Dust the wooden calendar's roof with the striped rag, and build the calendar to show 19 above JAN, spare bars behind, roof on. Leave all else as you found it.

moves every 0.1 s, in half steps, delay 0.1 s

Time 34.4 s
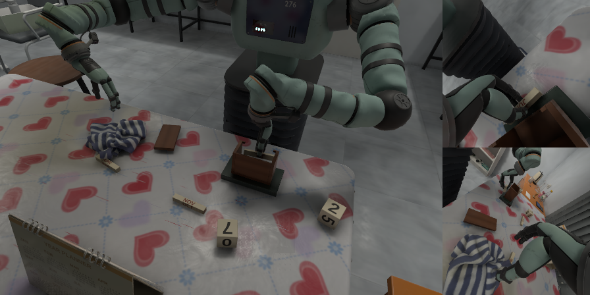C541 R428596404500600500578500438068t513499604i518580605m503579605e420562488 L530621382487590459473457414009t513473604i517452605m503451605e597581376

L495496490
L497498494
L498498496500504500500
L500496496500508500500
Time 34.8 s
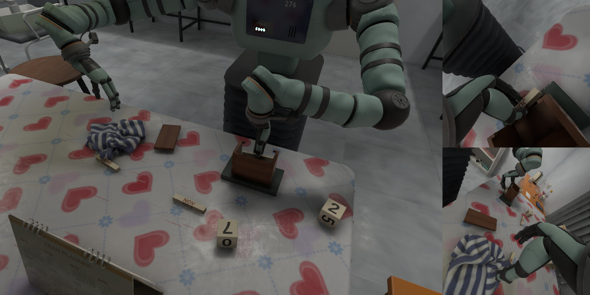C541 R428596404500600500578500438068t513499604i518580605m503579605e420562488 L529621380487590459472457415009t513473604i517452605m503451605e596581376

L499496494500510500500
L499496486500512500500
L496498480500510500500
L494498476498506500500
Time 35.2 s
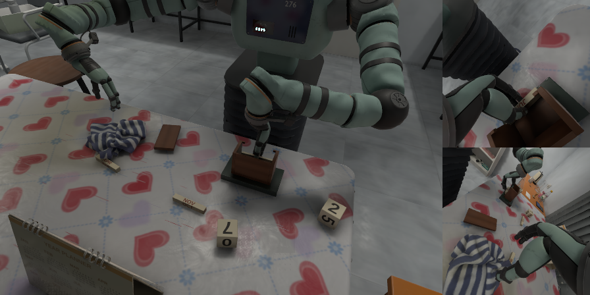C541 R428596404500600499578500438068t513499604i518580605m503579605e420562488 L528621377484590460465457417009t513473604i517452605m503451605e595580376

L494498476
L494502482
L497502490500500502500t500499500i500501500
L502500496
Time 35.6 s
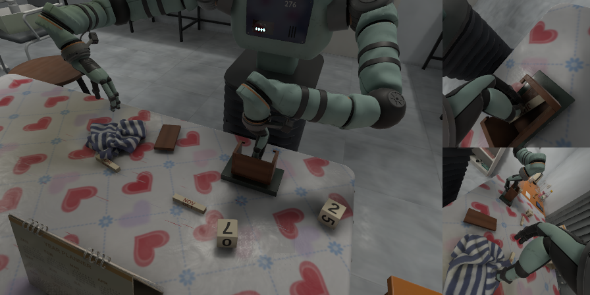C541 R428596404500600499578500438068t513499604i518580605m503579605e420562488 L526621373484590460464456418000t514465602i517458603m504454604e594580376

Lt500502501i501500500m500500501
hold
Lt500501501
hold
Lt500503501i500497501m500498500
Lt500507502i500491502m500493501
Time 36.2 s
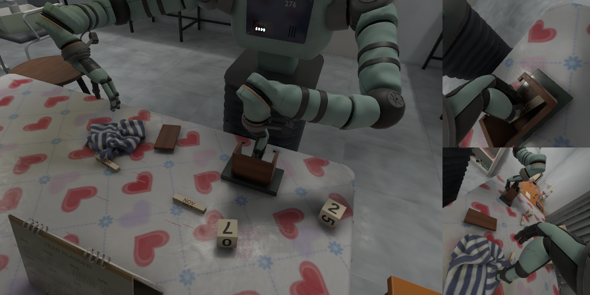C541 R428596404500600499578500438068t513499604i518580605m503579605e420562488 L526621373483590460464456418000t513466603i518458604m504454605e594580376

Lt499510502i500488502m500491501
Lt499510502i500490501m500492501
Lt500508501
Lt500505500m500498500
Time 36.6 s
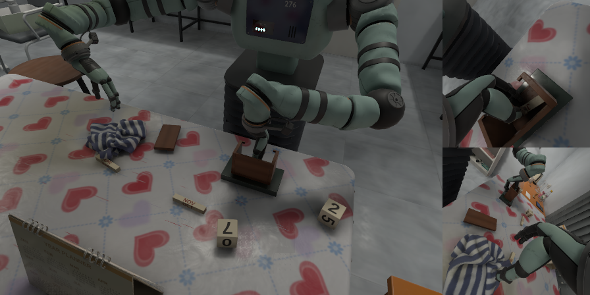C541 R428596404500600500578500438068t513499604i518580605m503579605e420562488 L526622372483590460464456417017t512475605i518446605m503446605e594581376

L502498502t500501500m500498500
hold
L502496502m500498500
L502490502i500499500
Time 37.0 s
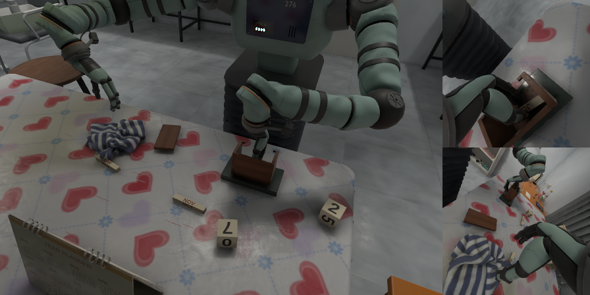C541 R428596404500600500578500438068t513499604i518580605m503579605e420562488 L526621372483590460464456417020t512478605i518445605m504445605e594581376

L502476502
L504458504
L507436511
L510422517m500501500e500446478
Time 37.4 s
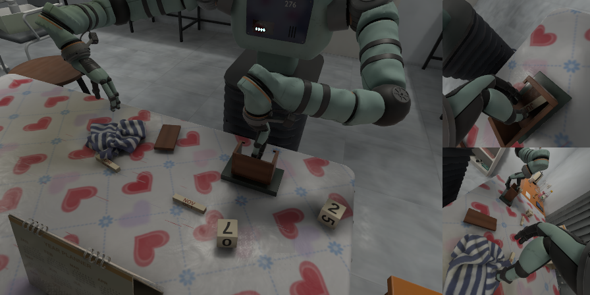C541 R428596404500600500578500438068t513499604i518580605m503579605e420562488 L527613374483590459464456418021t512477605i518444605m503444605e594574373

L510426519e498448482
L507438515e499454484
L505464508e497474492
hold
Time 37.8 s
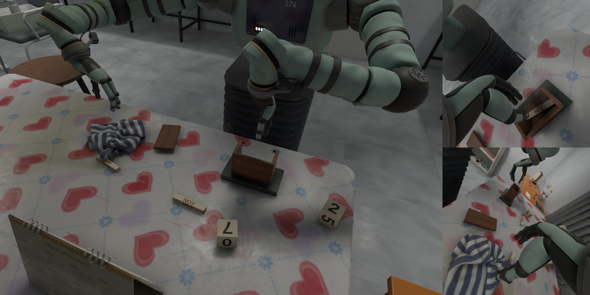C541 R428596404500600500578500438068t513499604i518580605m503579605e420562488 L528600377483590460464456418020t512477605i518444605m504445605e594564369

hold
hold
L498492498502490500500t500502500i500498500m500497500
L490488495504476500500t500508500i500492500m500492500
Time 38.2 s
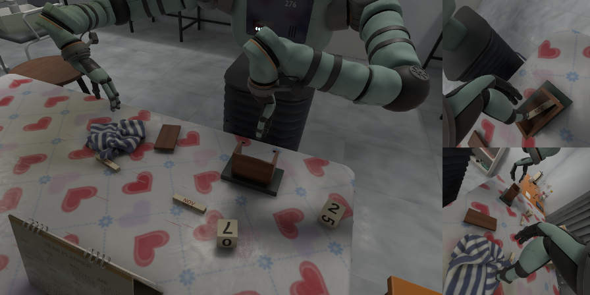C541 R428596404500600500578500438068t513499604i518580605m503579605e420562488 L527600376485590460467457416021t512478605i518444605m504444605e594563369

L481490488506460499500t500509500i500490500m500490500
L472492482508446501500
L468492479508436501500
L468494477510432501500e480504504
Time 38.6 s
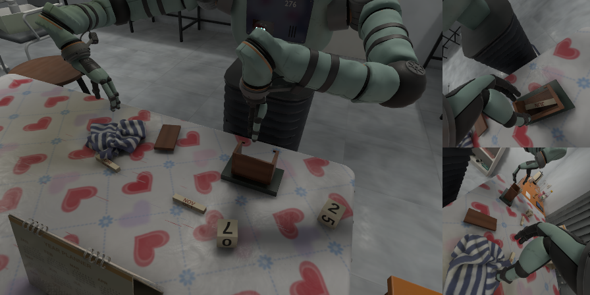C541 R428596404500600500578500438068t513499604i518580605m503579605e420562488 L521598372503593463508463407039t512486605i518434605m503434605e590561369

L468496477510432503500
L468498477508432503500
L468496477506432505500
L470496474507432507500
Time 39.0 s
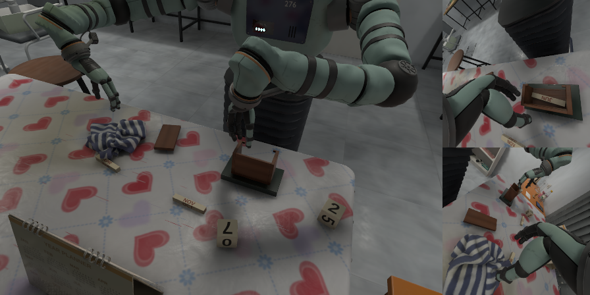C541 R428596404500600500578500438068t513499604i518580605m503579605e420562488 L514598367516595474550469419040t512486605i518434605m503434605e587562370

L470496474507432509500
L470498474505430510500
L470498476505430510500
L472496476505432510500
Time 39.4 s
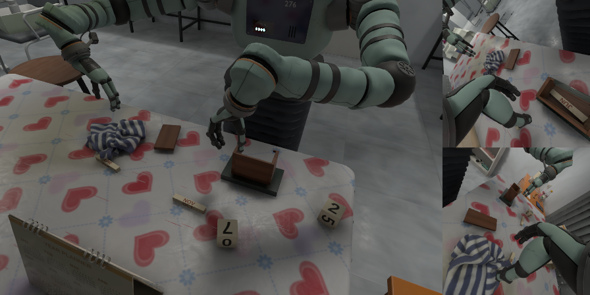C541 R428596404500600500578500438068t513499604i518580605m503579605e420562488 L506598361521597491589478460040t512486605i518434605m503434605e587562370

L472496476501432510500
L472498476499432512500e496510502
L472498476499432512500e496510504
L472498476497430512500e492504503
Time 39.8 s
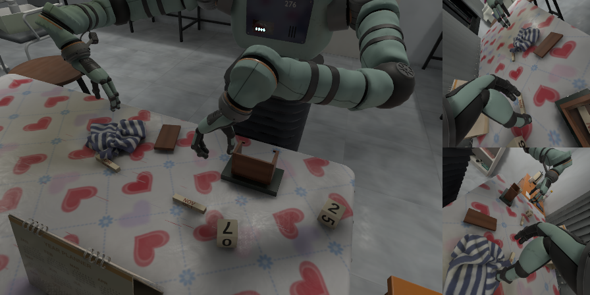C541 R428596404500600499578500438068t513499604i518580605m503579605e420562488 L499598356515599501598485511040t512486605i518434605m503434605e586563370

L472502478497430510500
L472512478497432510500
L470528478493432511500
L472544480491432509500
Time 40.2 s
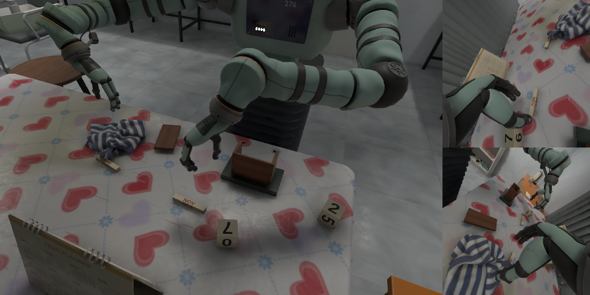C541 R428596404500600500578500438068t513499604i518580605m503579605e420562488 L491604351506600504580493560040t512486605i518434605m503434605e582564372

L472554482491434509500
L474560482493438507500
L481562488492452505500
L489560493494470504500
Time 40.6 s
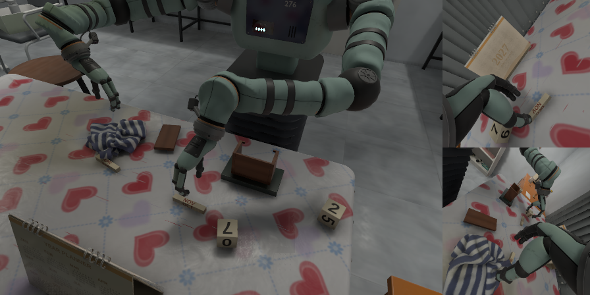C541 R428596404500600500578500438068t513499604i518580605m503579605e420562488 L486617347501600501549499587040t512486605i518434605m503434605e572570377

L498544498496486502500
L502526502
L502512502
hold
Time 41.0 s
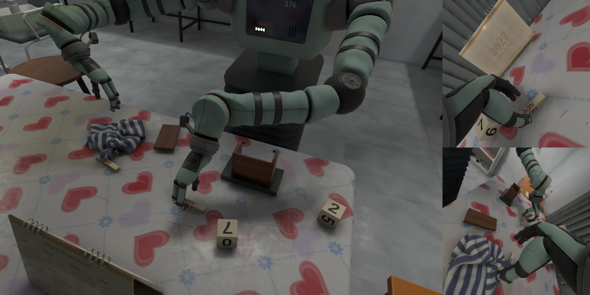C541 R428596404500600499578500438068t513499604i518580605m503579605e420562488 L485623347500600500546500589040t512486605i518434605m503434605e570573380

hold
L504496502500498500500
L504496502
hold
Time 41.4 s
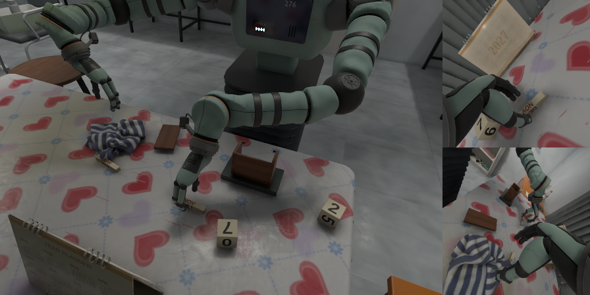C541 R428596404500600500578500438068t513499604i518580605m503579605e420562488 L485623347500600500545500589040t512486605i518434605m503434605e570573380

L502498502t500495500i500503500m500503500
L502512502500502502500t500493500i500505500m500505500
L504526502i500505500
L504524502t500494500i500505500m500505500
L502516502t500495500i500505500m500505500
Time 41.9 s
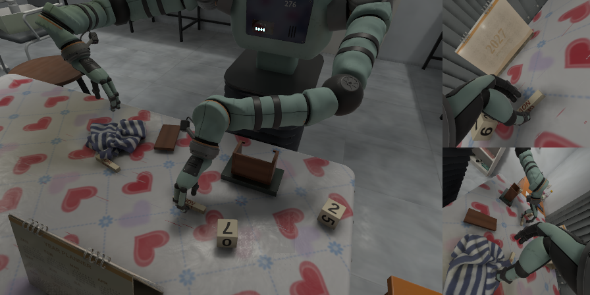C541 R428596404500600500578500438068t513499604i518580605m503579605e420562488 L485627347500600500546500589029t512480605i518439605m504439605e570575381

L502506502t500495500i500505500m500505500
Lt500495500i500505500m500505500
Lt500495500i500505500m500505500
Lt500495500i500505500m500505500
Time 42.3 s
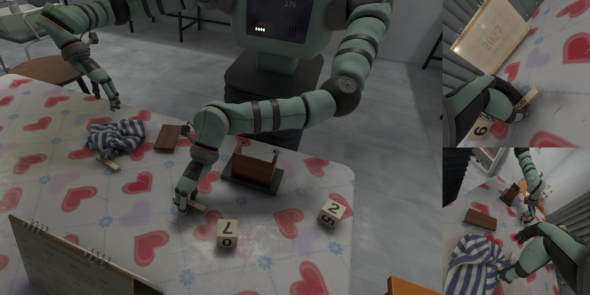C541 R428596404500600499578500438068t513499604i518580605m503579605e420562488 L485629347500600500546500589017t513475605i518445605m504445605e570576381

Lt500495500i500505500m500505500
Lt500494500i500506500m500505500
Lt500496498i500502499m500500499
Lt501492497i499504498m500501499
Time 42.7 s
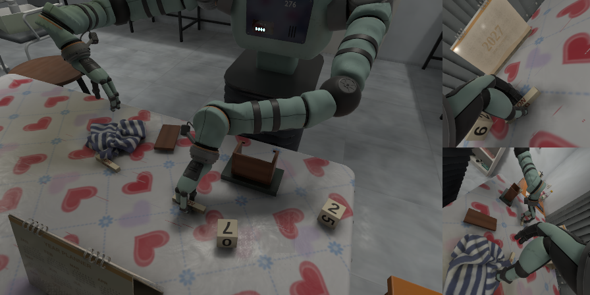C541 R428596404500600499578500438068t513499604i518580605m503579605e420562488 L485629347500600500546500589011t513472606i518449606m503449606e570576381

Lt501488495i499506497m500502498
Lm500504499
Li500508498
Lt501490497
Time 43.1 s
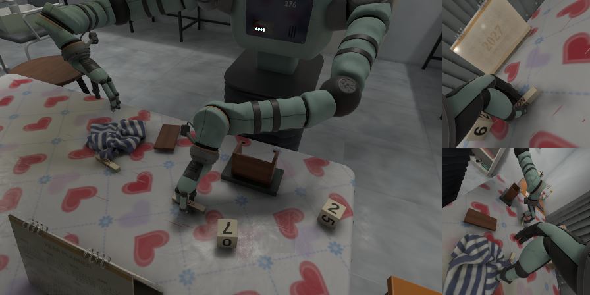C541 R428596404500600500578500438068t513499604i518580605m503579605e420562488 L485629347500600500546500589010t513470604i518448605m503448605e570576381

R504498500500502500500t500503500i500497500m500497500 L504494502m500504498
R503500494498512502500t500509500i500491500m500491500 L504486502
R507506487498524504500t500512500i500488500m500488500 L504474502500502500500
R510514475497540506500t500501500i500499500m500499500 L508454505500510498500
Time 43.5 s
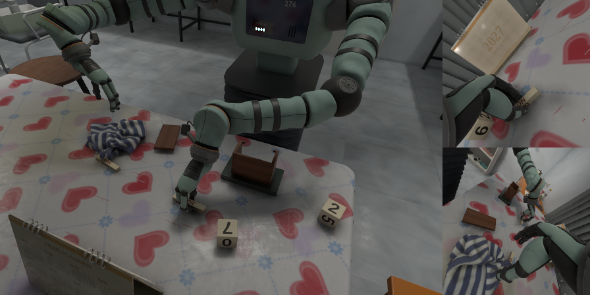C541 R428598402499600499572500430053t513506605i518572605m503572605e420562489 L485626347500600500547500588010t513471604i518449606m503448605e571575380

R511520465495556508500t500511500i500493500m500497500 L515436511502522498500
R513526461495564510500t500501500i500497500m500498500 L524426520504540496500e541466468
R514528457495568510500t500503500m500495500 L532420527505556494500
R514526455495570510500m500498500e507522469 L537420529507564493500
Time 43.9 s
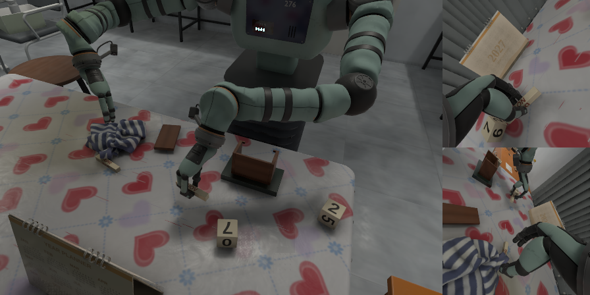C541 R430604393491600499532502405045t513511605i518567605m503569605e421564488 L490611351503600502570496572010t513471604i518449606m503448605e580568374

R514526453497570512500t501517497i500489498m500495499e514536453 L537424531509566491500
R514528453497570512500t500501500i500498500m500498500 L537440533507568491500
R514528451499572512500t500509499i500494500m500495500 L537460533505570492500
R512528453501568514500t499494501i500504501m500500501 L539480533503568490500
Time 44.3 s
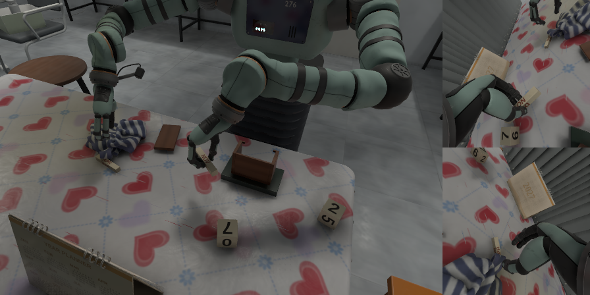C541 R432610384485599504486502401033t513518604i518562605m503566605e425572475 L497600357510599502594490534010t513471604i518449606m503448605e588562370

R512528457501562514500 L539492535503568488500
R511534469501550510500i500504500 L539496535503570490500
R508540479503534508500m500501500 L537498535501570490500
R505534490500516504500 L537498537499568490500
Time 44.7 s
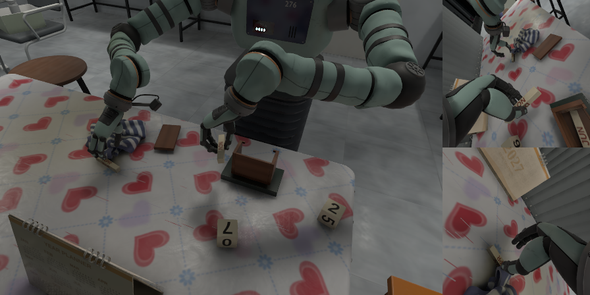C541 R434618376481597513446501416039t512514605i518565605m503565606e433579461 L506598364518598496597482482010t513471604i518449606m503448605e591562369

R502524500 L539496537497568490500
R500512504 L539496537495568490500
R502502502500500500500 L539498537493568491500
L539500537493570491500
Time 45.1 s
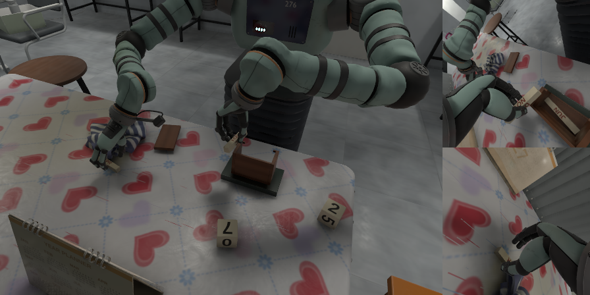C541 R434623375480597514443500418040t512513605i518566605m503566606e434581461 L514598371519597482574474438010t513471604i518449606m503448605e593561369

L541500535493570493500
L541498535493568493500e502504500
L541498537492568495500
L541500537490568497500
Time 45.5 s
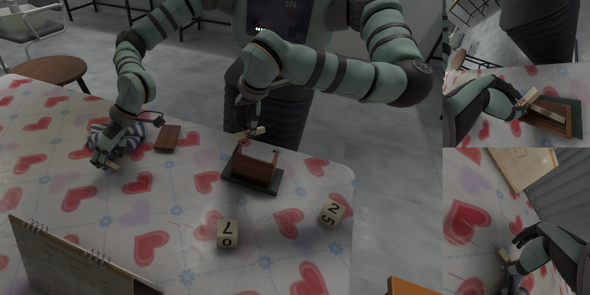C541 R434623375481597514443500418040t512513605i518566605m503566606e434581460 L522598378510594468531466411010t513471604i518449606m503448605e594561369

L541506535490566497500
L539520531492562497500
R500496502 L532534521494554497500
L519550510496538498500
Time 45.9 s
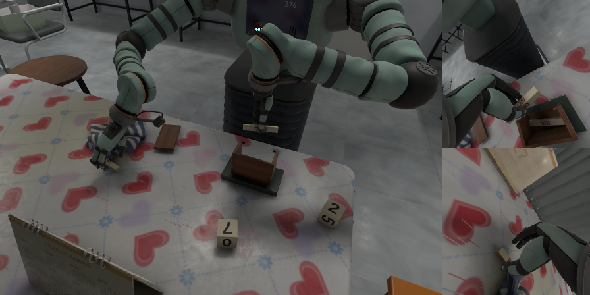C541 R434623375481597514443500418040t512513605i518566605m503566606e434581460 L530602385493591460486459410010t513471604i518449606m503448605e597564369

L508560497498520500500e506558520
L501560488498508500500e502558522
L497552486e498546520
L497538490
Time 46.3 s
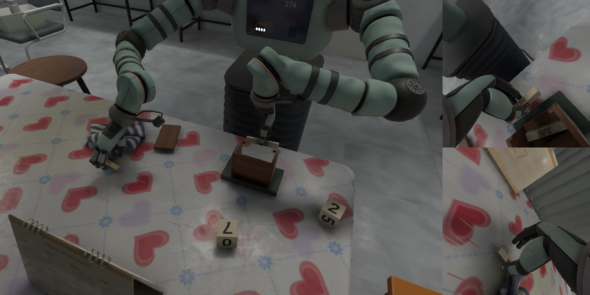C541 R434623375481597514443500418040t512513605i518566605m503566606e434581461 L531615383488591460473458413010t513471604i518449606m503448605e598575373

R502496502 L497524494
L500512498
hold
hold
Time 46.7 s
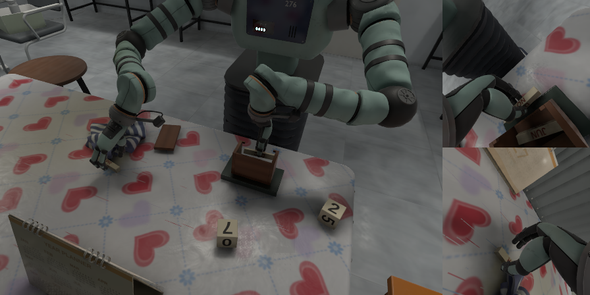C541 R434623375481597514443500418040t512513605i518566605m503566606e434581461 L531620382488591460473458413010t513471604i518449606m503448605e598578375

hold
hold
hold
L500496502
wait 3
L500500496
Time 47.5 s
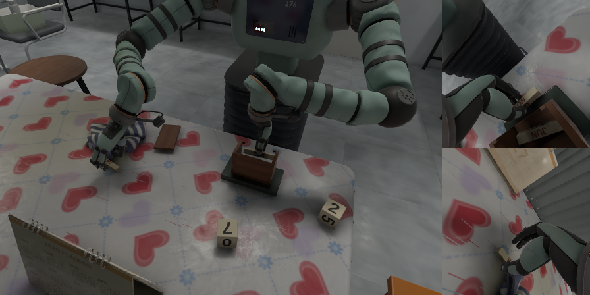C541 R434623375481597514443500418040t512513605i518566605m503566606e434581461 L530620382488591460473458413010t513471604i518449606m503448605e598578374

L497500492502498500500
L497500490
L495498490
L496496494498502500500
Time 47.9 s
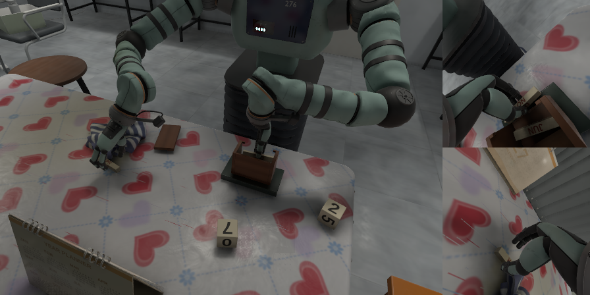C541 R434623375481597514443500418040t512513605i518566605m503566606e434581461 L529621380488591460474459413010t513471604i518449606m503448605e597578375

L498496496498504500500
L500498496500508500500
L499498494500510500500
L497496488500510500500
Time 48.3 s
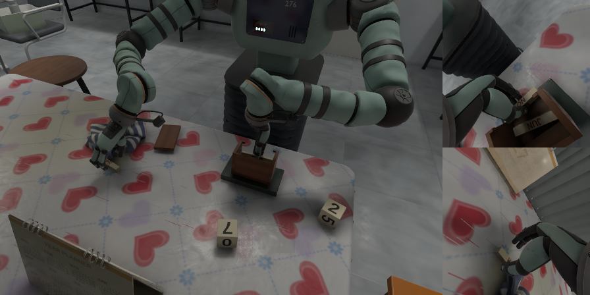C541 R434623375480597514443500418040t512513605i518566605m503566606e434581461 L528621378486591461469458415010t513471604i518449606m503448605e596578374

L497496484500510500500
L497496484
L497496486
hold
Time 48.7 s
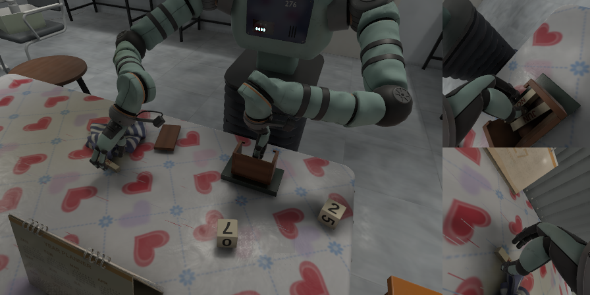C541 R434623375481597514443500418040t512513605i518566605m503566606e434581461 L527620374485591462465459416010t513471604i518449606m503448605e595577374

L500498500
L502500504
hold
L502498504
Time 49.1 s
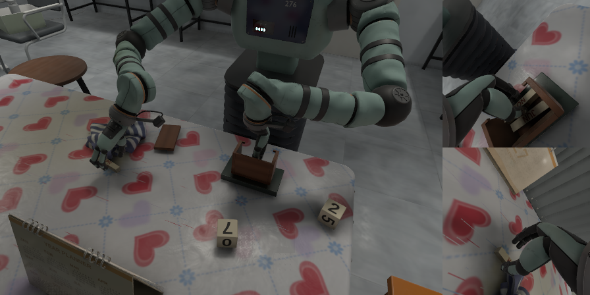C541 R434623375481597514443500418040t512513605i518566605m503566606e434581461 L527621375485591461465459416010t513471604i518449606m503448605e595577374

hold
hold
L502498502500502502500
hold
L502496502500500500500
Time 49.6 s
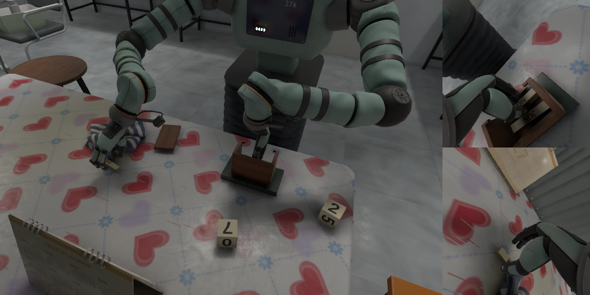C541 R434623375481597514443500418040t512513605i518566605m503566606e434581461 L527621375484591462465458416010t513471604i518449606m503448605e595578375

hold
Lt500492498i499506498m500502500
Lt500497499i500502499m500501499
Lt500501500i500499500m500499500
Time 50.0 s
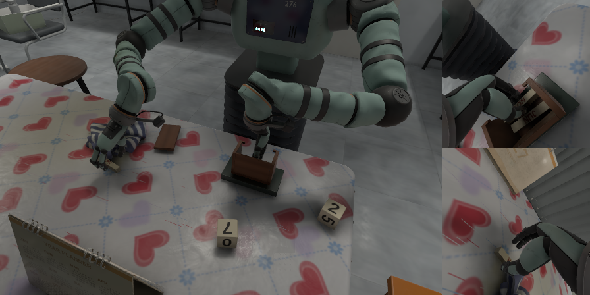C541 R434623375481597514443500418040t512513605i518566605m503566606e434581461 L527621375484591462465458416010t512471605i518449605m503448605e595577375

Li500498500m500499500
Lt500502500i500498500m500498500
Lt500502500i500498500m500497500
Lt500503500i500497500m500496500
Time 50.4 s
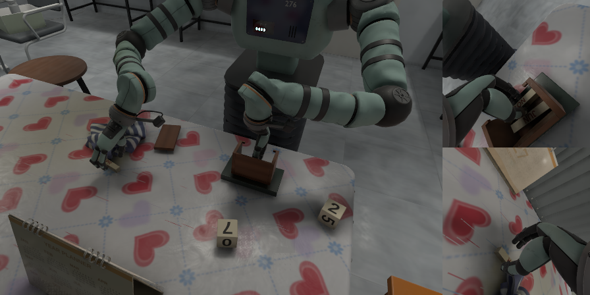C541 R434623375481597514443500418040t512513605i518566605m503566606e434581461 L527621375484591462465458416014t512473605i518447605m503446605e595577375

Lt500503500m500498500
hold
Lm500501500
Lt501501500
L502496500
L502490500
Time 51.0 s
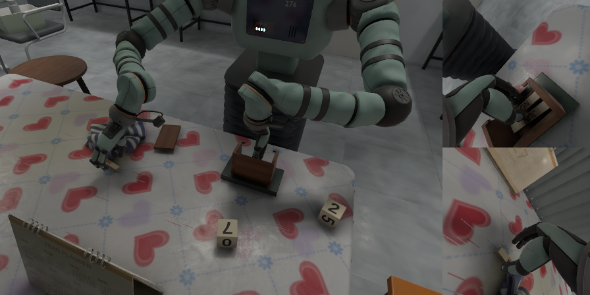C541 R434623375481597514443500418040t512513605i518566605m503566606e434581461 L527621375484591462465458416020t512476605i518444606m503444605e595577374

L502476502
L503458506
L505438512e499460484
L510422517e500448480
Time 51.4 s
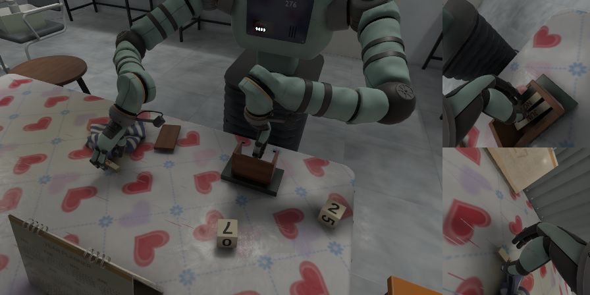C541 R434623375481597514443500418040t512513605i518566605m503566606e434581461 L528614375484591461465458416020t513477605i518444606m503445605e595571372

L510424519e500446482
L507438515e499456486
L505466508
L502488504
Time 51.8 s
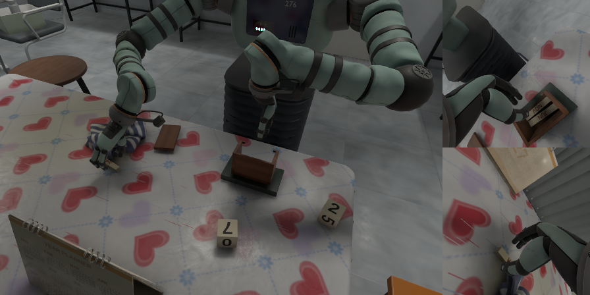C541 R434623375481597514443500418040t512513605i518566605m503566606e434581461 L529600379484591461465458416020t513477605i518444606m503445605e595562369

hold
hold
R502512502t500504500i500497500m500497500
R502528504500500502500t500506500i500495500m500494500
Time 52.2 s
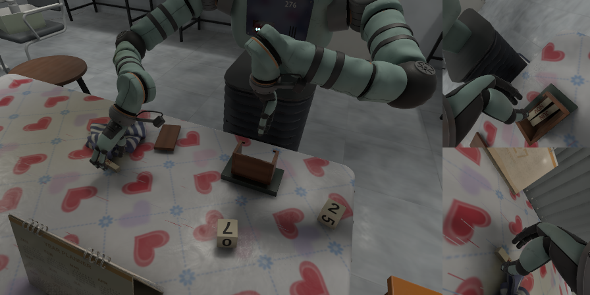C541 R434624375480597514443500418039t512514605i518565605m503565606e435582461 L529600379484591462465458416020t513477605i518444606m503445605e595561369

R502526502
R502516502t500505500i500495500m500494500
R502506502t500505500i500495500m500494500
Rt500505500i500495500m500494500
